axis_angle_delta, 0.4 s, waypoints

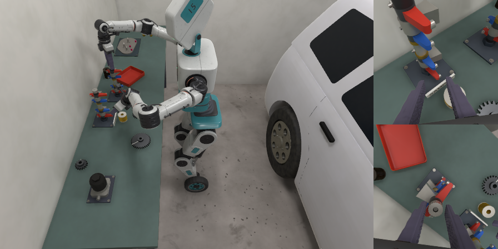R 572 -154 259, 0 0 -100, -52 85 0, 38. L 530 109 114, 55 -32 -77, -50 -87 0, 43. Base. Camera 172 1151 1129, -6 -67 -74, -100 4 4

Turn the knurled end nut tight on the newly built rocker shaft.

right position: 0.0 0.0 0.0; rotation: -0.28 -0.27 0.92 0.1; gripper: 0.0
left position: 0.0 0.0 0.0
base: 0.0 0.0 0.0
